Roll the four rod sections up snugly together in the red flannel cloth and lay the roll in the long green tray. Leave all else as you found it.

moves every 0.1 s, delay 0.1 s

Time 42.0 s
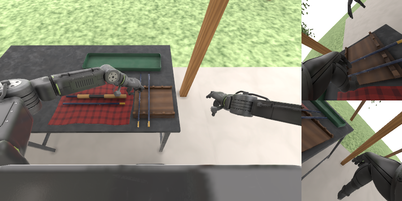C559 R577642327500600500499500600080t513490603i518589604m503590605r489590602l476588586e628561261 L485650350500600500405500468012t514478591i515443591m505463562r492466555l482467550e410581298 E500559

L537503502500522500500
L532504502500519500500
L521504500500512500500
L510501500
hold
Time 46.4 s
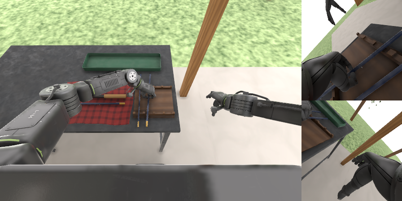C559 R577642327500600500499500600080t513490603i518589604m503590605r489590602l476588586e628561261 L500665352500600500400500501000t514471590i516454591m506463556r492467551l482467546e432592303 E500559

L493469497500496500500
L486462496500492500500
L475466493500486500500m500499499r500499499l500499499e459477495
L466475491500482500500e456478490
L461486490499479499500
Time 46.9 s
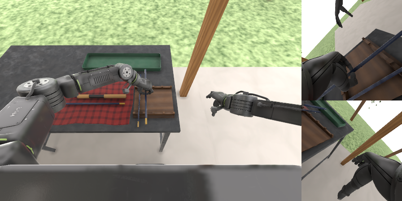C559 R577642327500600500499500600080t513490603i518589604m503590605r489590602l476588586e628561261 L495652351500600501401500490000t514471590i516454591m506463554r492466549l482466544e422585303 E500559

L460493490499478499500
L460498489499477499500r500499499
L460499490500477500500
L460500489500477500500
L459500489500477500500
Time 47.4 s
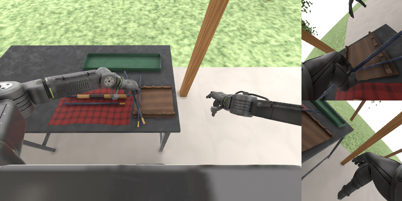C559 R577643327500600500499500600080t513490603i518589604m503590605r489590602l476588586e628561262 L478650347500600501410501457001t514471590i516454591m506462554r492465548l482465544e404579295 E500559

L459500489499477500500
L460499490499477500500
L460500490499477500500
L460500491500477500500
L460500490500477500500
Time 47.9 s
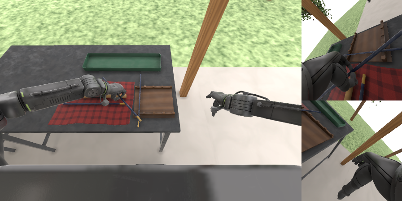C559 R577643327500600500499500600080t513490603i518589604m503590605r489590602l476588586e628561262 L459650342501600500432500427001t514471590i516454591m506462554r492465548l482465544e390578280 E500559

L460500490500477500500
L460500490500477500500
L460500490500477500500
L460500490500477501500
L460500490500477501500
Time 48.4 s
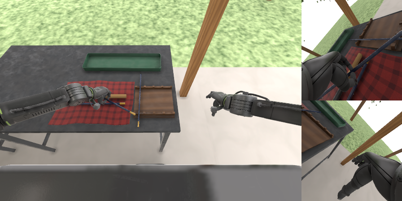C559 R577643327500600500499500600080t513490603i518589604m503590605r489590602l476588586e628561262 L443650339501600500458500409001t514471590i516454591m506462554r492465548l482465544e384577270 E500559

L460500490500477501500
L460501490500478500500
L461506490500478500500e492492485
L463512490500479500500
L473519493500484500500
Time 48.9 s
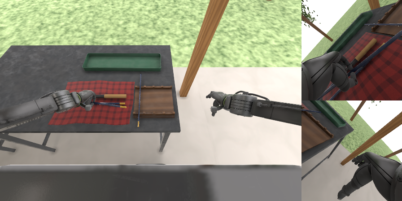C559 R577642327500600500499500600080t513490603i518589604m503590605r489590602l476588586e628561262 L426651335501600500490500400001t514471590i516454591m506462554r492465548l482465544e379574261 E500559

L484522496500490500500
L494518498
hold
hold
hold
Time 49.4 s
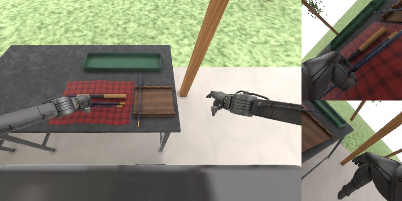C559 R577642327500600500499500600080t513490603i518589604m503590605r489590602l476588586e628561262 L420658334501600500502500400001t514471590i516454591m506462554r492465548l482465544e379575260 E500559

hold
hold
hold
L501499499
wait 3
L500507500
L501514500500500501500
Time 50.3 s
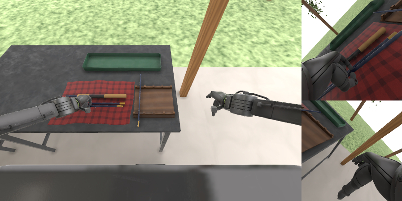C559 R577642327500600500499500600080t513490603i518589604m503590605r489590602l476588586e628561262 L421658334501600500502500400001t514471590i516454591m506462554r492465548l482465544e379575260 E500559

L501519500
L500519500
L500517500
L500514499
L501511499
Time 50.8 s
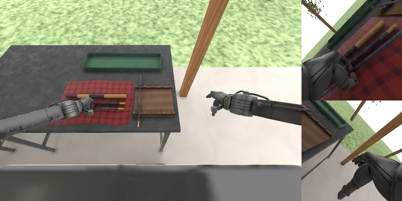C559 R577642327500600500499500600080t513490603i518589604m503590605r489590602l476588586e628561262 L421666334500600500502500400001t514471590i516454591m506462554r492465548l482465544e381579261 E500559

L500509499t501497499
Lt500499500i500501500
Lt500501500i500499500
Lt500501500
Lt500502500i500498500
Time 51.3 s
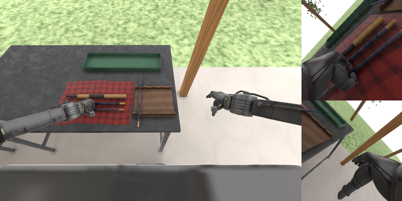C559 R577642327500600500499500600080t513490603i518589604m503590605r489590602l476588586e628561262 L421669334500600500502500400002t514472590i515453592m506462554r492465548l482465544e383582262 E500559

Lt500503500i500497500
Lt500504500i500496500
Lt500502500i499495500m500501503r500500501l500501502
Lm500501505l501502503
Lt500499500m500500505r500501505l500501504
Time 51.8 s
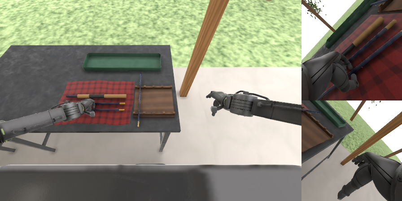C559 R577642327500600500499500600080t513490603i518589604m503590605r489590602l476588586e628561262 L421669334500600500502500400008t514476590i515448592m506463556r492465549l482466544e383582262 E500559

Lm500500504l500501503
Lr500501504l500500502
Lm500501502l500500501
Lm500500502r500500502l500500501
Ll500500501
Ll500500501
L500498499l500500501
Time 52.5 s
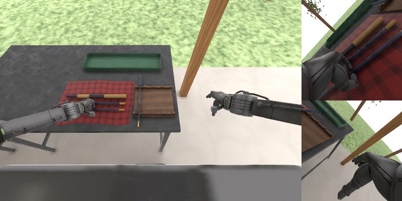C559 R577642327500600500499500600080t513490603i518589604m503590605r489590602l476588586e628561262 L421669334500600500502500400008t514475590i515446592m506463562r492466555l482467549e383582262 E500559

L500489499
L501478499t500502500i500498500
L505463500500503500500
L510453502500507500500
L519457504500514500500
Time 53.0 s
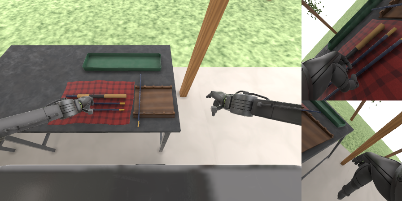C559 R577642327500600500499500600080t513490603i518589604m503590605r489590602l476588586e629561262 L422660334500600500501500400010t514476590i515445592m506463562r492466555l482467550e381578261 E500559

L528467506500519500500
L533482507500523500500e504495515
L535492508500524500500
L534497508500524500500
L534499508500523499500
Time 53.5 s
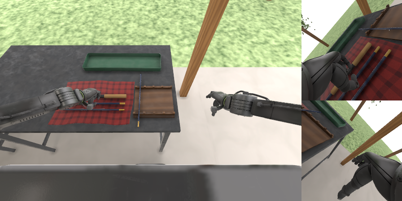C559 R577642327500600500499500600080t513490603i518589604m503590605r489590602l476588586e628561262 L434650338499600500471500404010t514477590i515444592m506463562r492466555l482467550e380574264 E500559

L533499508500523499500
L534500508500523499500
L534500508500524500500
L535499508500524500500
L534499508500524500500
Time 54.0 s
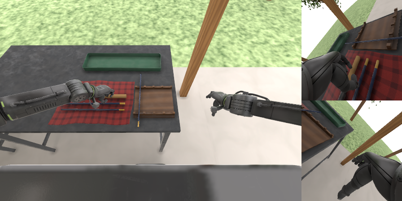C559 R577642327500600500499500600080t513490603i518589604m503590605r489590602l476588586e628561262 L448650341500600500440500420010t514477590i515444592m506463562r492466555l482467550e385576274 E500559

L534499508500524500500
L534499508500524500500
L534499508500524500500
L534499507500523500500e524502527
L534499507501523500500e526504526
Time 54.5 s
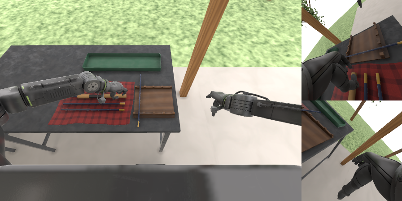C559 R577642327500600500499500600080t513490603i518589604m503590605r489590602l476588586e628561262 L463650345499600499416499446010t514477590i515444592m506463562r492466555l482467550e393576285 E500559

L534499508501523499500e528506525
L534500508500524499500
L534499508500524500500
L533500507500524500500
L531503507501522500500
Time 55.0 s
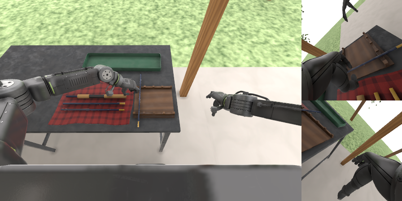C559 R577642327500600500499500600080t513490603i518589604m503590605r489590602l476588586e628561262 L478650349500600500402499479010t514477590i515444592m506463562r492466555l482467550e405579296 E500559

L527505506501519500500
L518505503500513500500
hold
hold
L499499499
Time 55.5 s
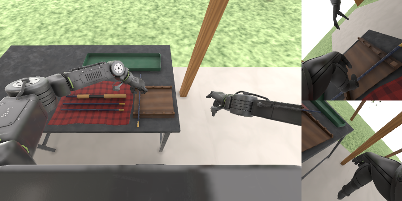C559 R577642327500600500499500600080t513490603i518589604m503590605r489590602l476588586e628561261 L487652351499600499400499501010t514477590i515444592m506463562r492466555l482467550e417583302 E500559

hold
hold
hold
L499512500
L498523500501499499500
L498530499
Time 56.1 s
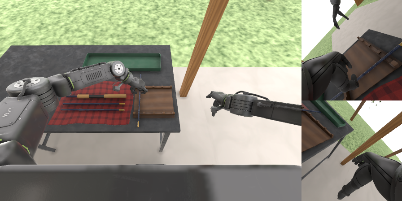C559 R577642327500600500499500600080t513490603i518589604m503590605r489590602l476588586e628561261 L487654351499600500400499501010t514477590i515444592m506463562r492466555l482467550e418583302 E500559

L498529499
L499524499
L499518499
L500510499
L499504499
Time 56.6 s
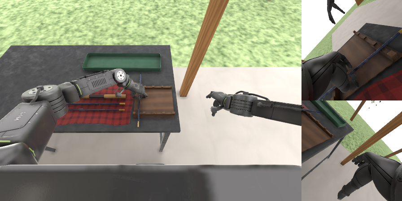C559 R577642327500600500499500600080t513490603i518589604m503590605r489590602l476588586e628561261 L487665352500600500400500500010t514477590i515444592m506463562r492466555l482467550e422590300 E500559

hold
Lt500497500i500503500
Lt500495500i500505500
Li500505500
Li501505500
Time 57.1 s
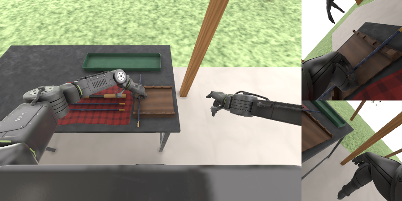C559 R577642327500600500499500600080t513490603i518589604m503590605r489590602l476588586e628561261 L487665352500600500400500500006t514474590i515448592m506463562r492466555l482467550e423591300 E500559

Li501505500
Li501505500
Lt500499500i500505500
Lt500497500i500505499
Lt501500500i500501499
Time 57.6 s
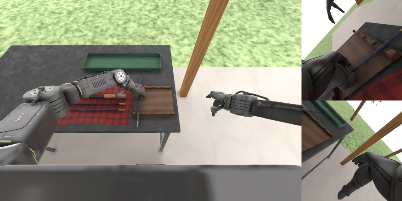C559 R577642327500600500499500600080t513490603i518589604m503590605r489590602l476588586e628561261 L487665352500600500400500500000t514472591i516454592m506463562r492466555l482467550e423591300 E500559

Lt501497499i501503498m500500499l500500499
Lt501496497i501504497m500500497r500500497l501500498
Lt500495498i501505498
Lm500500497l501500498
Lm500500497r500500498l500500498
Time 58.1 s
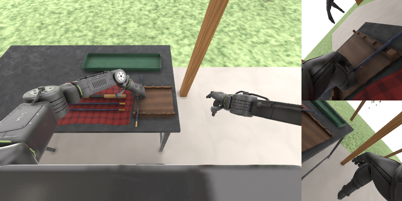C559 R577642327500600500499500600080t513490603i518589604m503590605r489590602l476588586e628561261 L487665352500600500400500500000t514471590i516455592m506463559r492466553l483467548e423591300 E500559

Lr500500498l500500498
Lm500500497r500500498l500500498
hold
Lt501496498m500500498r499499498l500499499
hold
hold
